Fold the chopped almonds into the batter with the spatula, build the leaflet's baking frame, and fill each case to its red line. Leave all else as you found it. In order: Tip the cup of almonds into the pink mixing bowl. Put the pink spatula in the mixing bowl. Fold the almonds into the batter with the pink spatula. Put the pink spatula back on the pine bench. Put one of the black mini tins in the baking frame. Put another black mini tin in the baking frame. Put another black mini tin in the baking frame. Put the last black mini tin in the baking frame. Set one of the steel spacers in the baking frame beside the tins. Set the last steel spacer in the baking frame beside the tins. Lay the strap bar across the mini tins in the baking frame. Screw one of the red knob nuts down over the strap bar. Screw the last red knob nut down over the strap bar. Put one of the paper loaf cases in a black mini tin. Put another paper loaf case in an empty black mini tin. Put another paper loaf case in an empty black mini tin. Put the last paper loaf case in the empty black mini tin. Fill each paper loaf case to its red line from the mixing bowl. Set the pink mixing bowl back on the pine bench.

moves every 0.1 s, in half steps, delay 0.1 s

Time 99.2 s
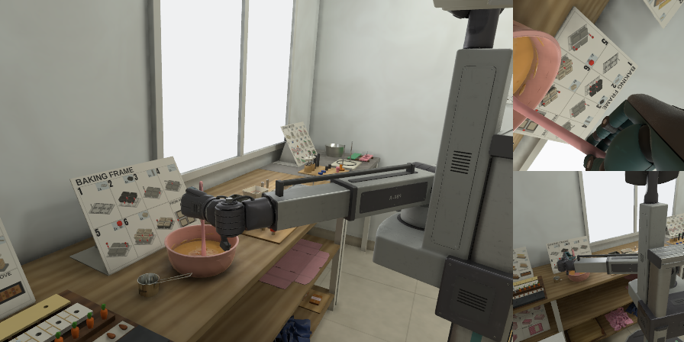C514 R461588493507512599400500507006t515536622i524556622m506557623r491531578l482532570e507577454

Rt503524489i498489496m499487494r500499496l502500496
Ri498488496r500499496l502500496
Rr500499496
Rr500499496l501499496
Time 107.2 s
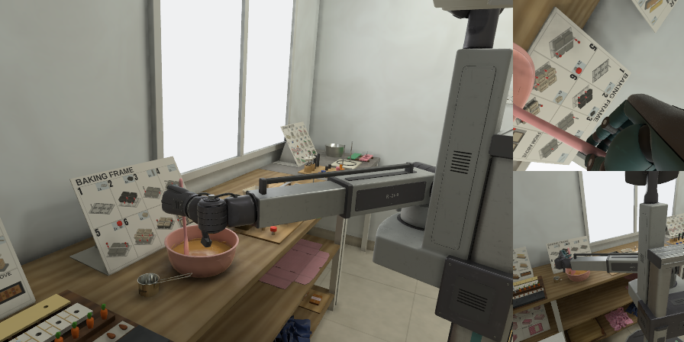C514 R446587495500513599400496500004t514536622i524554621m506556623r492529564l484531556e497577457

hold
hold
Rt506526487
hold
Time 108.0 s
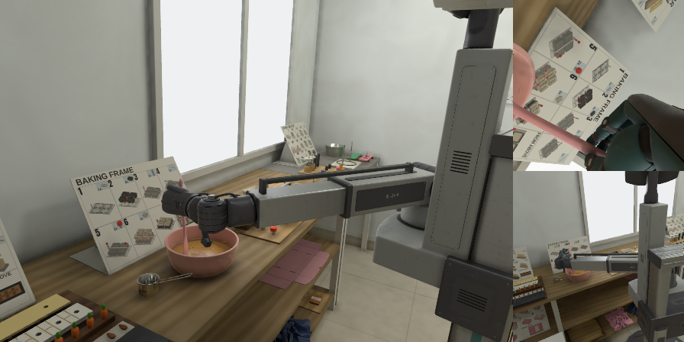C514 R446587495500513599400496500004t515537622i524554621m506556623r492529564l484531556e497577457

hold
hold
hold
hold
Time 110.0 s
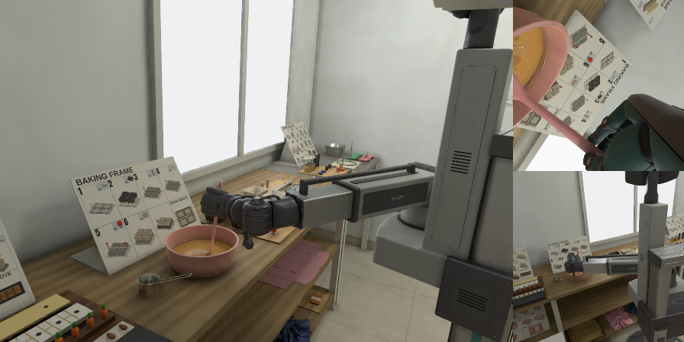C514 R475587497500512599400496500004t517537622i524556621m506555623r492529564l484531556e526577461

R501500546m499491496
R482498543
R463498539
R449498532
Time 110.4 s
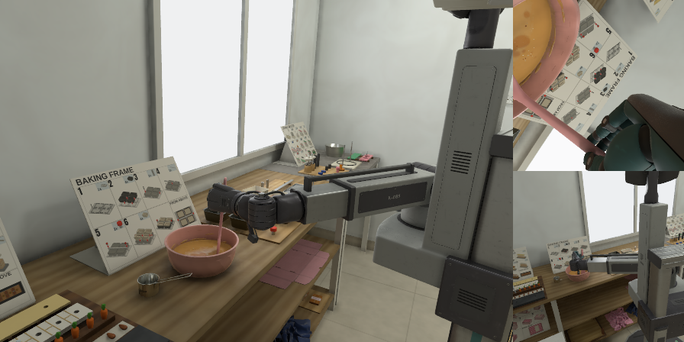C514 R475587504500512599400497500004t517537622i524556621m507556623r492529564l484531556e525577466

R436500523
R426500512
R424500502m498488494
R426498492
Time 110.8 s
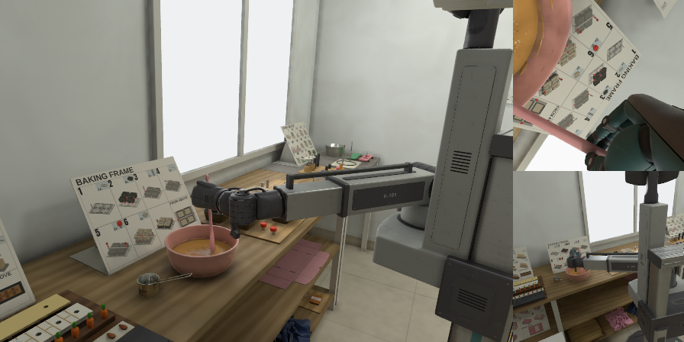C514 R460587509501512599400497501004t515538621i524555621m507558624r492529564l484531556e509577469

R433498482t505524488m498486493
R442498474
R460500465
R478500462
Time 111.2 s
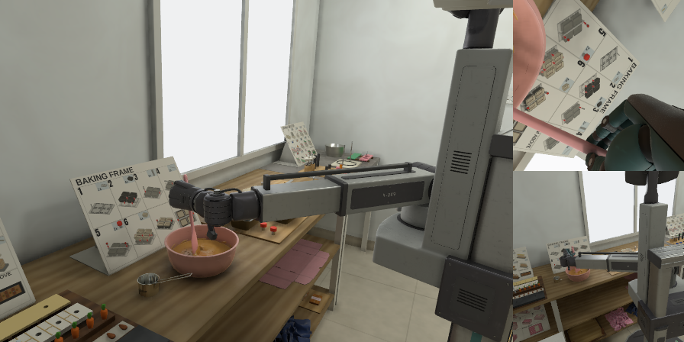C514 R447587505501512599400497501004t514538621i524555621m507558624r492529564l484531556e498577465

R498500461
R516498462
R538498467
R554498473
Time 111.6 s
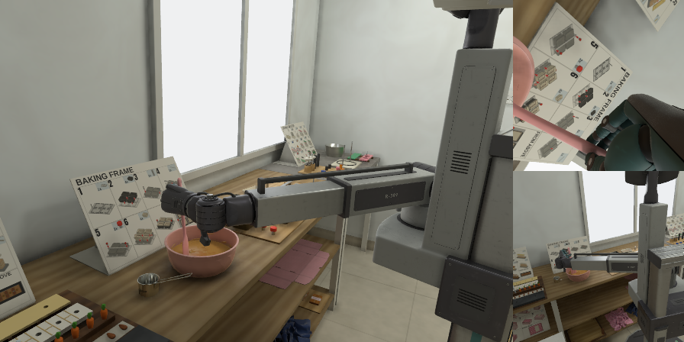C514 R447587495500512599400497500004t515538622i524555621m507557623r492529564l484531556e499577456

R565500484
R572500494
R576500503500500500500
R575500514
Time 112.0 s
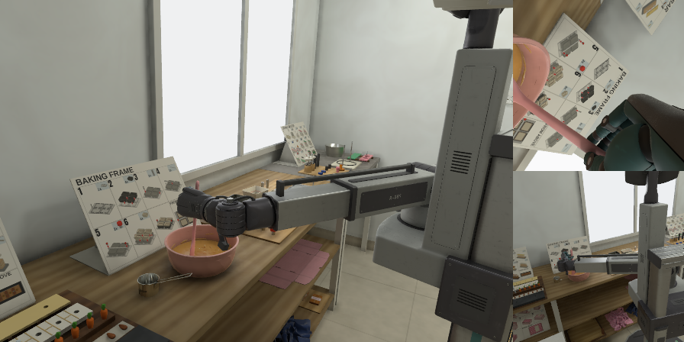C514 R461587491499512599400497500004t517537622i524556622m506555623r492529564l484531556e514578455

R568500524
R556498532
R540498539
R523500545
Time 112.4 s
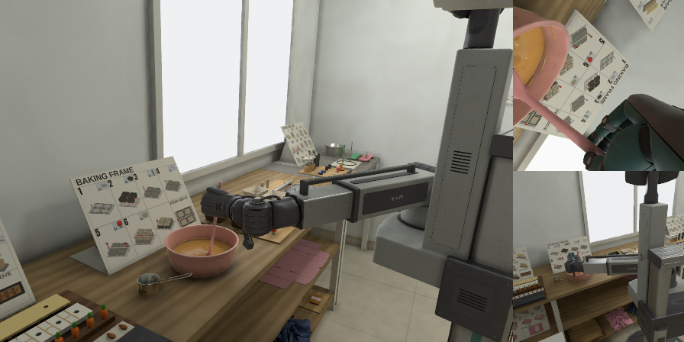C514 R474587495499512599400496499004t517537622i524556622m506555623r492529564l484531556e524578459

R501500546
R482498543
R463498539
R449500532
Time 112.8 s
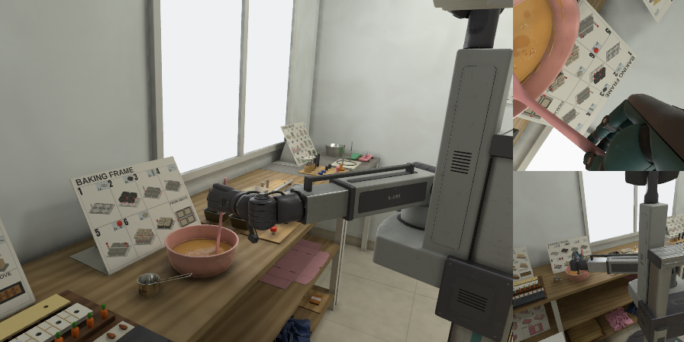C514 R474587505500512599400497500004t517537622i524556622m506555623r492529564l484531556e523577468

R436500523
R427500513t502524488i496486495
R424498502
R423498491
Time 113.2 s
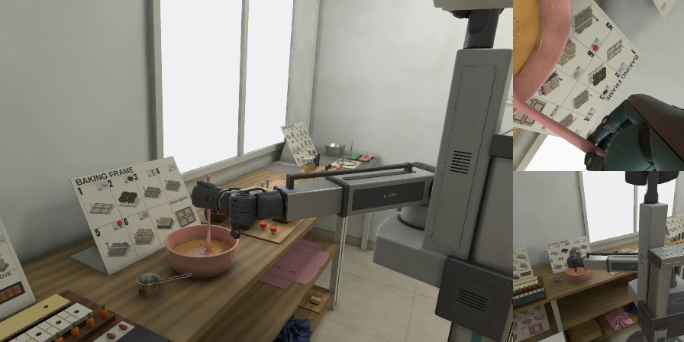C514 R460587509500512599400497501004t515537622i523555621m507556623r492529564l484531556e509577469

R432500481i498489496
R444500473
R461498467
R477498464
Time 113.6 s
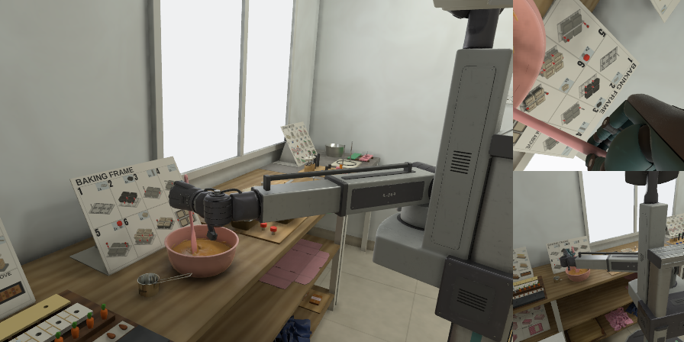C514 R446587504500512599400497501004t514537622i522554621m506556623r492529564l484531556e497577463

R498500461
R517500461
R538500467
R552498474
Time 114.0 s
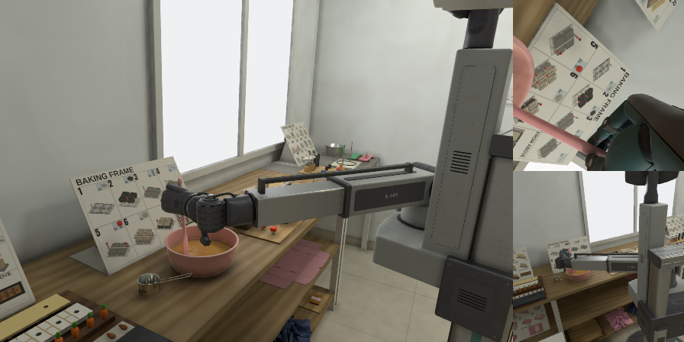C514 R447587495500512599400497500004t514537622i522555621m506556623r492529564l484531556e499578456

R565498484
R573500491
R576500503
R575498514
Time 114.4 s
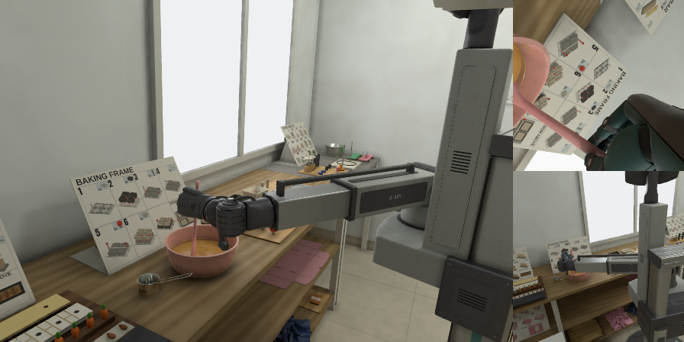C514 R461587491499512599400496500004t516536622i522555621m506555623r492529564l484531556e514578455

R568498524
R556500532
R540500539
R523500545
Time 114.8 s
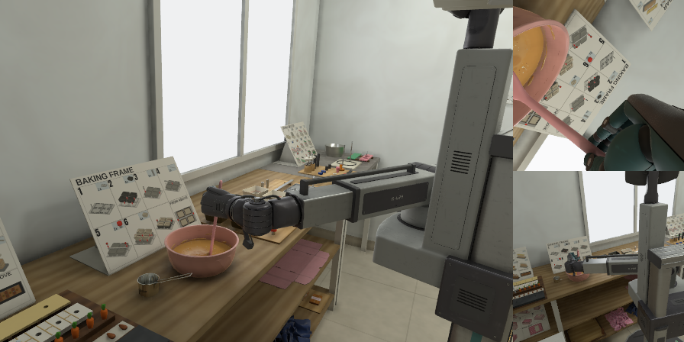C514 R474587495499512599400496499004t516536622i522555621m506555623r492529564l484531556e524577459

R501500546
R482500543
R463498539
R449498532
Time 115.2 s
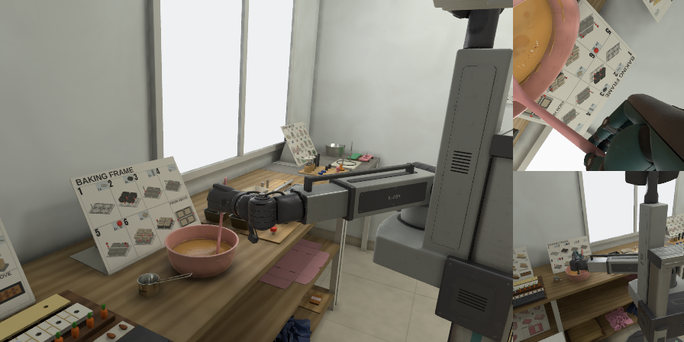C514 R474587505500512599400497500004t516536622i522555621m506555623r492529564l484531556e523577468

R436498523
R427500513
R422500503t503525488i499490496
R423500491
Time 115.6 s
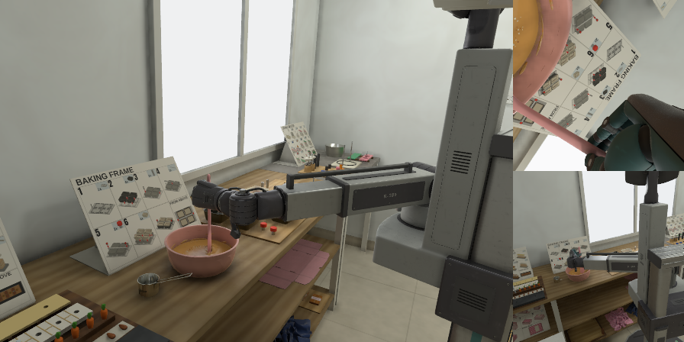C514 R462587509500512599400497501004t515537622i522555621m506556623r492529564l484531556e513577469

R432498481
R444498473
R461498467
R479500463
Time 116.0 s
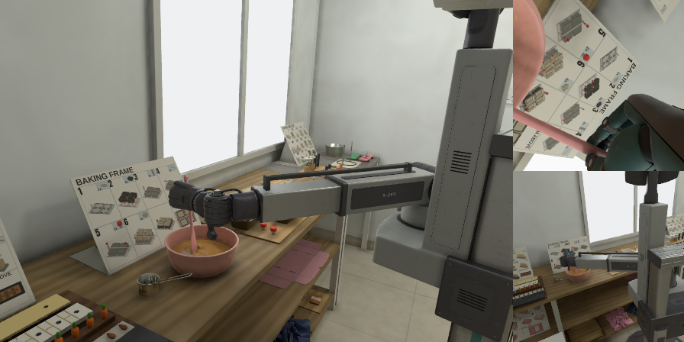C514 R446587504500512599400497501004t514537622i523554621m507556623r492529564l484531556e496577463

R500500461
R514500463
R512498479
hold
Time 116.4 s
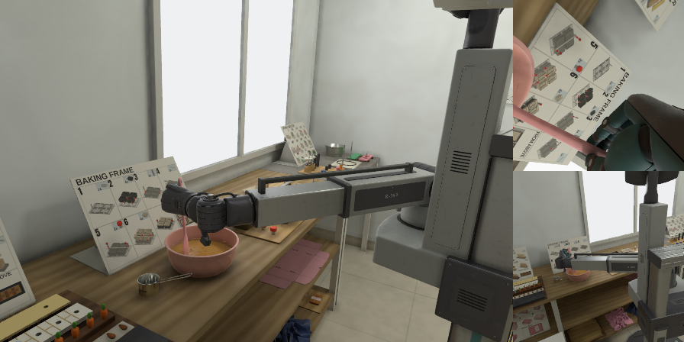C514 R446587495500512599400497500004t514537622i523554621m506556623r492529564l484531556e497578457

hold
hold
hold
hold
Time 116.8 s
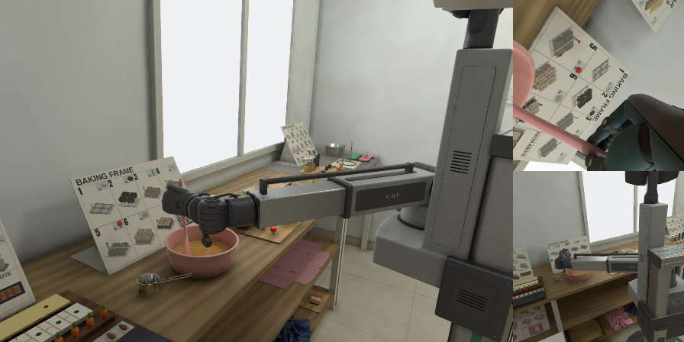C514 R446587495500512599400497500004t514537622i523554621m506556623r492529564l484531556e497577457

hold
Rt505525488m499487493
hold
hold
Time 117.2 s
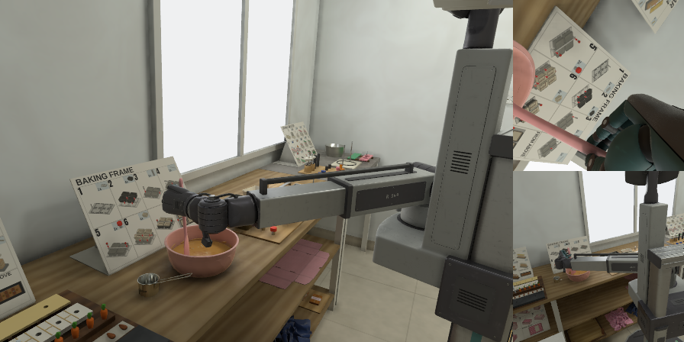C514 R446587495500512599400497500004t514537622i523554621m507556623r492529564l484531556e497577457

hold
hold
hold
hold
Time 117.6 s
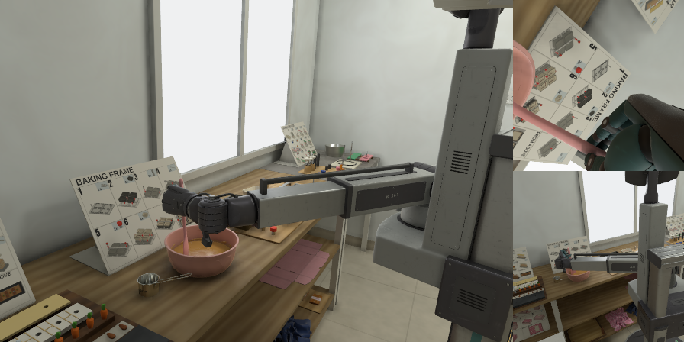C514 R446587495500512599400497500004t515537622i523554621m508556623r492529564l484531556e497577457

hold
hold
hold
hold
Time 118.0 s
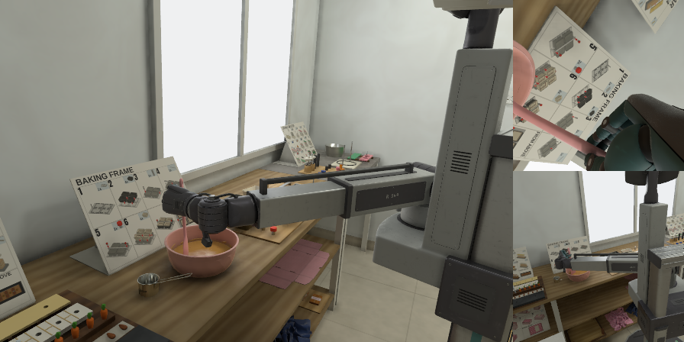C514 R446587495500512599400497500004t515537622i523554621m508556623r492529564l484531556e497577457

hold
hold
hold
R493500510498500501500
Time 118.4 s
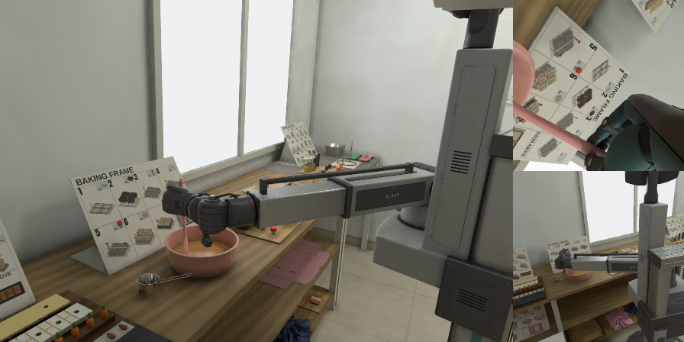C514 R446587495500512599400497500004t515537622i523554621m508556623r492529564l484531556e497577457

R487502519
R487500524
R493500527
R505498535
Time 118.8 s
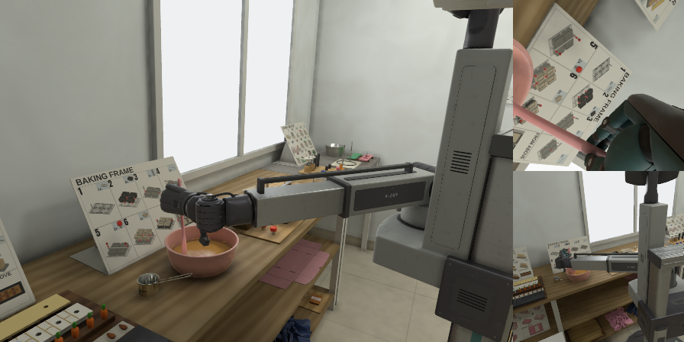C514 R444587498500512599400496500004t515537622i523554621m508556623r492529564l484531556e495578459

R516500541t505525488i498491497
R533500540
R550500537
R564498530
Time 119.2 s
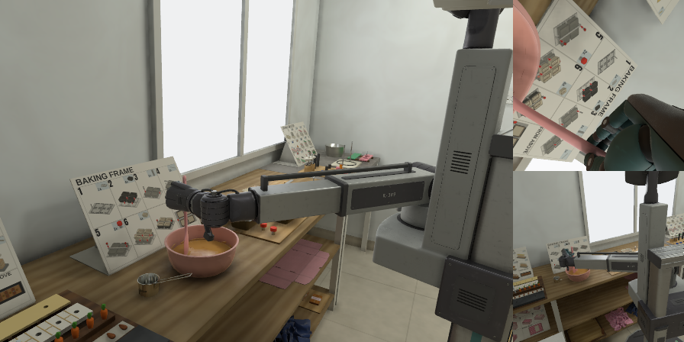C514 R448587505499512599400496500004t516537622i524555621m508556623r492529564l484531556e499578466

R573498520
R576500507
R575500496
R568500485499502498500m498490495
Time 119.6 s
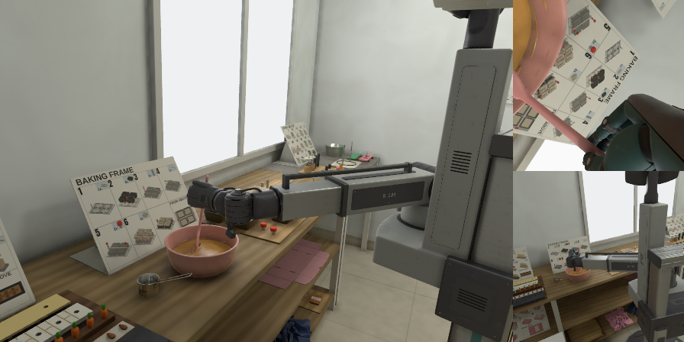C514 R465587509499512599400496500004t518536622i524556621m507554622r492529564l484531556e518578470

R557500476
R541498470
R525498464
R504500461
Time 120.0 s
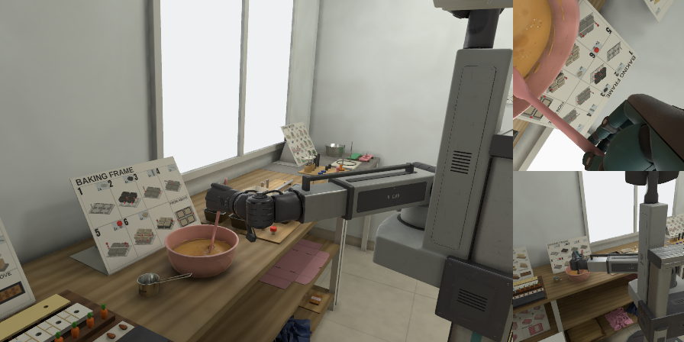C514 R476587503500513599400497500004t518536622i524556621m507554622r492529564l484531556e527577464

R486500460t501526488
R466498465
R451498470
R435500479
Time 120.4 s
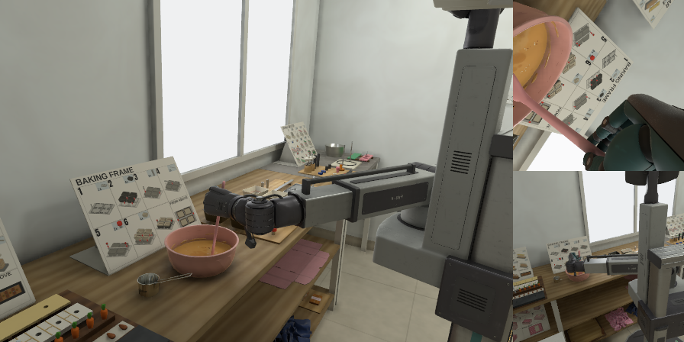C514 R473587495500512599400497500004t517536622i524556621m507555622r492529564l484531556e523577458

R426500488
R423498500
R425498508
R432498520
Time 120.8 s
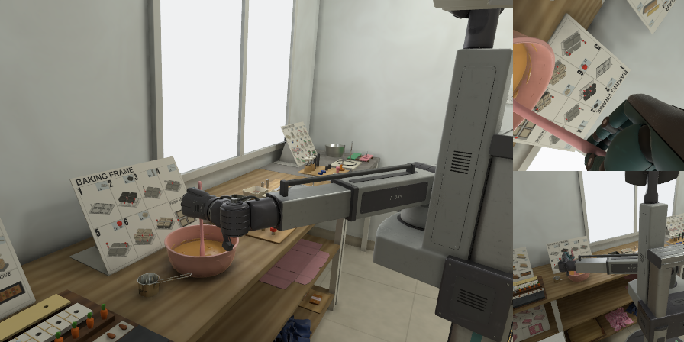C514 R456587492501513599400497501004t515537622i524555621m507556623r492529564l484531556e504577454

R443500528
R458500537i498491497m498486493
R473498543
R497498546
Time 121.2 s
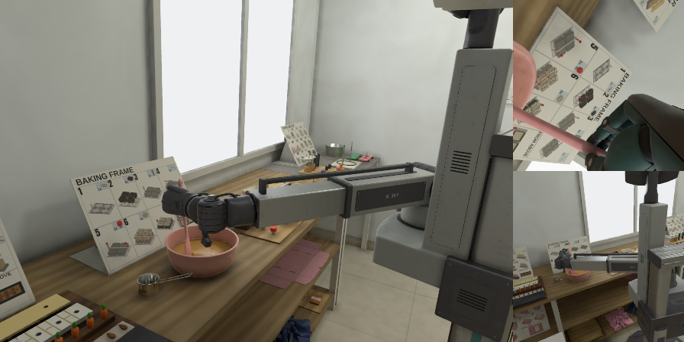C514 R446587496501513599400497501004t514537622i523555621m507557623r492529564l484531556e496577458

R514500546
R534500542
R549500535
R565498527
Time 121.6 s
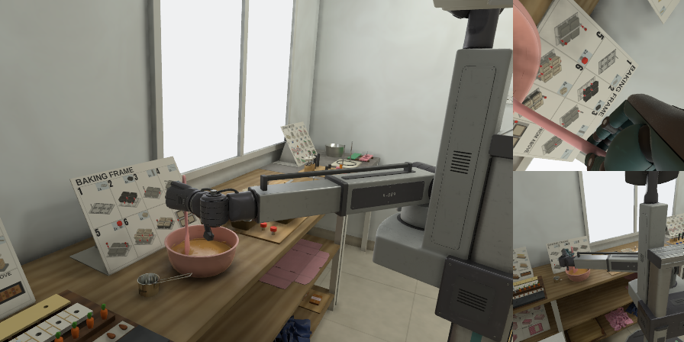C514 R448587505500513599400497500004t515537622i523555621m507556623r492529564l484531556e499577466

R573498520
R576500507
R575500496
R568500485m499489494
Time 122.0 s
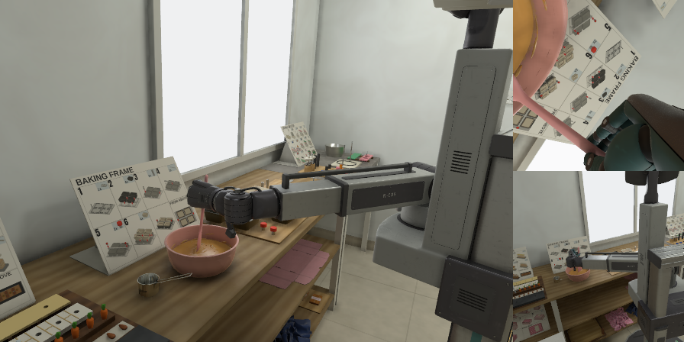C514 R463587509500513599400497500004t516537622i523556621m506555623r492529564l484531556e514577470

R557500476
R541500470
R525498464
R504498461
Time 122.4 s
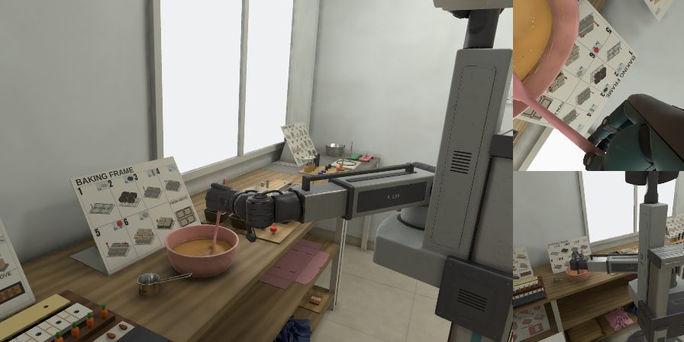C514 R476587503500512599400497500004t517537622i523556621m507554622r492529564l484531556e527577464

R486498460
R466500465
R451500470
R435500479
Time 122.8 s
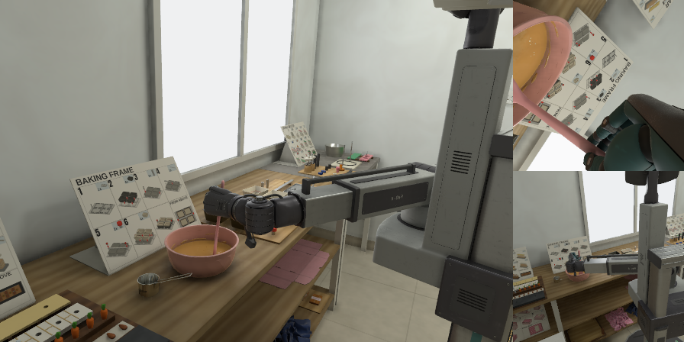C514 R472587494500512599400497500004t516537622i523556621m507555623r492529564l484531556e520577456

R426498488
R423498500
R425498510
R432500520
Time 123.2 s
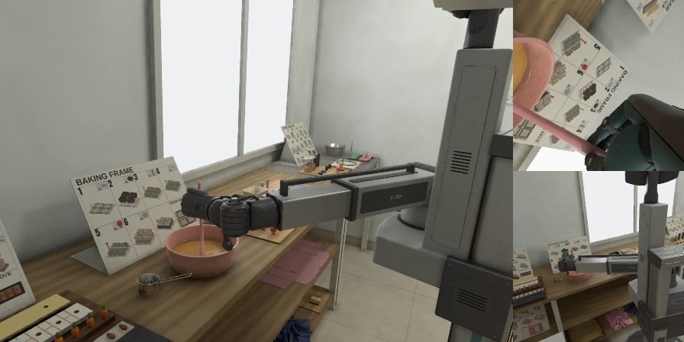C514 R456587492501513599400497501004t515537622i523555621m507556623r492529564l484531556e504577454

R443500528
R458500537
R473498543
R496498544
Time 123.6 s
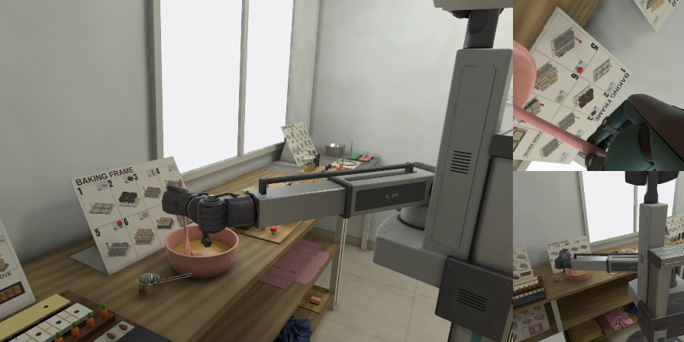C514 R446587497501513599400497501004t515537622i523555621m507557623r492529564l484531556e496577458

R514498544
R534500542
R550500537
R565500527
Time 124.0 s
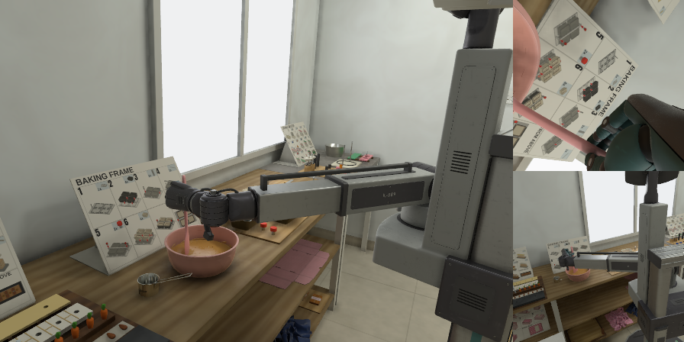C514 R448587505500513599400497500004t515537622i523555621m507556623r492529564l484531556e499577466

R573500520
R576498507
R575498496
R569500486
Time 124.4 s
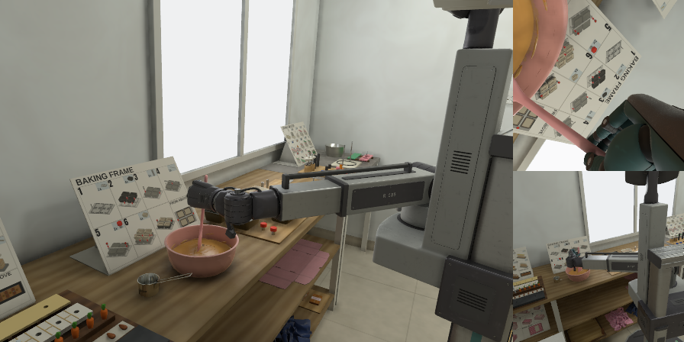C514 R465587509500513599400497500004t516537622i523556621m507555622r492529564l484531556e518577469

R558500478
R541500470
R525500462
R504500461
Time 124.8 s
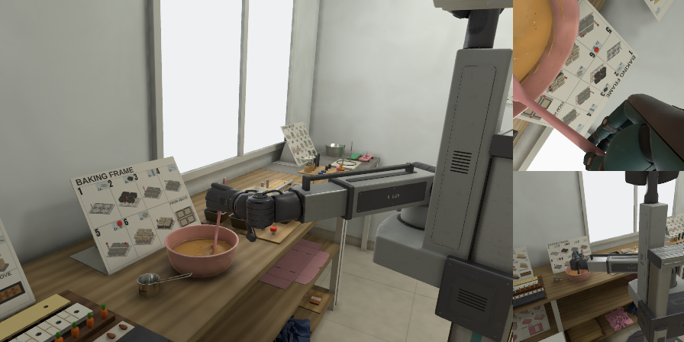C514 R475587504499512599400497500004t516537622i523556621m507555622r492529564l484531556e526577466

R486498460t501525488m499489495
R466498465
R451498470
R435500479
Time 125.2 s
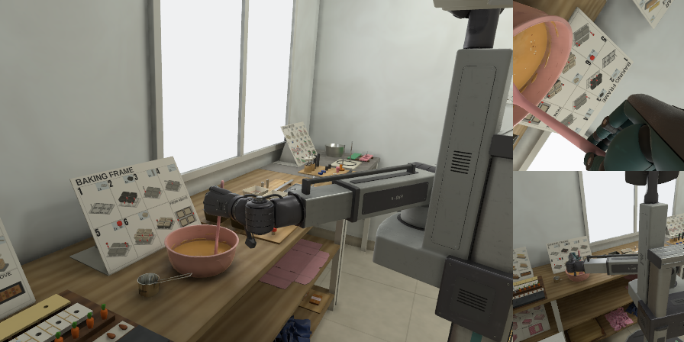C514 R473587495500512599400497500004t516537622i523556621m508556623r492529564l484531556e523577458

R426500488
R422498498
R425498508
R432500520i498492497m497486493
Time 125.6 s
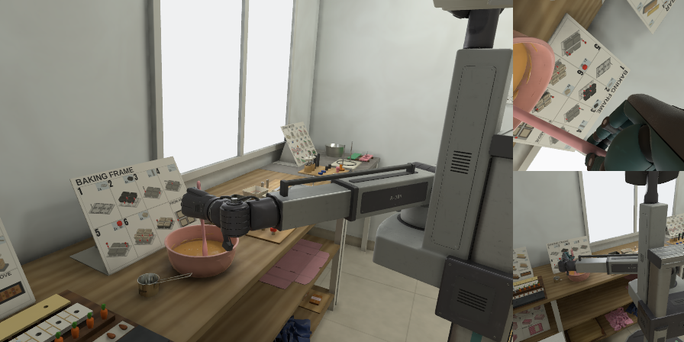C514 R458587491501512599400497501004t514537622i523555621m508557624r492529564l484531556e508577454

R444500528
R467498519
R489498509
hold
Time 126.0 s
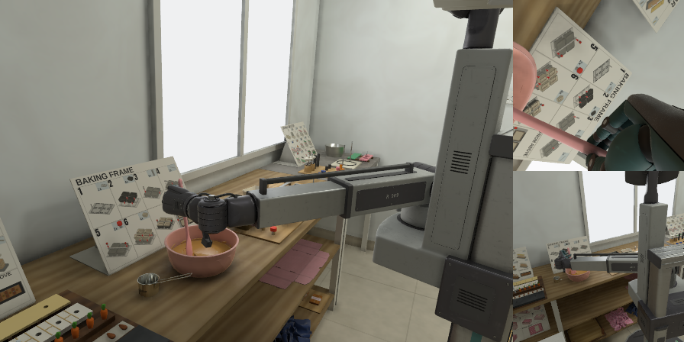C514 R446587495501513599400497501004t513537621i523555621m506557624r492529564l484531556e497577457

Rt505524488m499485492
hold
hold
hold
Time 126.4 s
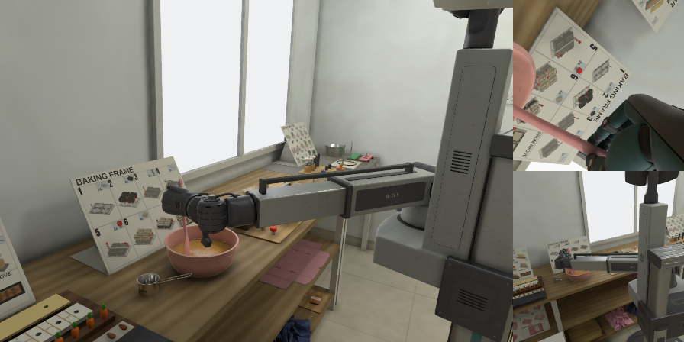C514 R446587495500513599400497500004t514537622i523555621m505557623r492529564l484531556e497577457

hold
hold
hold
hold
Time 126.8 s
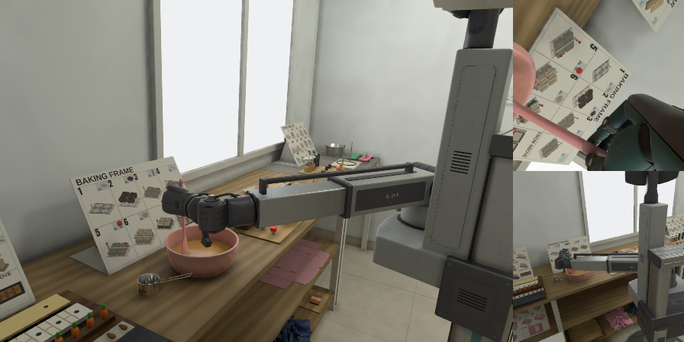C514 R446587495500513599400497500004t514537621i523555621m505556623r492529564l484531556e497577457

hold
hold
hold
hold
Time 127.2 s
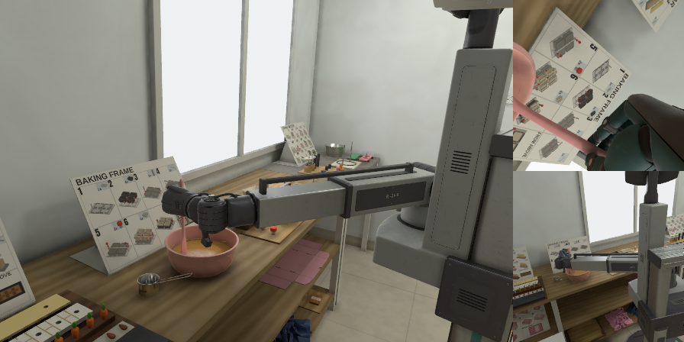C514 R446587495500513599400497500004t514537621i523556621m505556623r492529564l484531556e497577457

hold
hold
hold
hold
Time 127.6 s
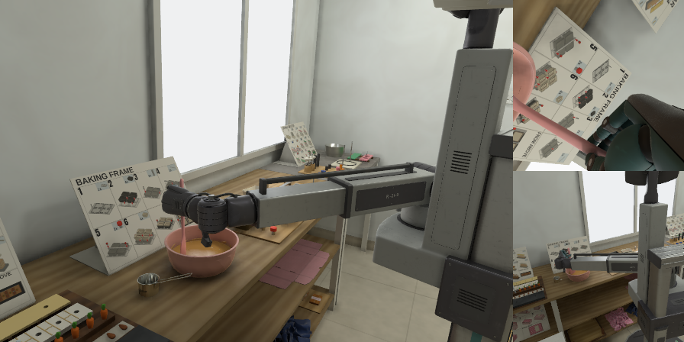C514 R446587495500513599400497500004t514537621i523556621m505556623r492529564l484531556e497577457

hold
hold
hold
hold
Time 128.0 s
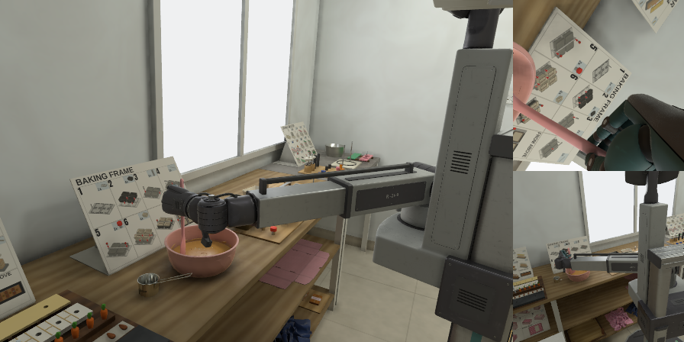C514 R446587495500513599400497500004t515537621i523556621m505556623r492529564l484531556e497577457

hold
hold
hold
hold
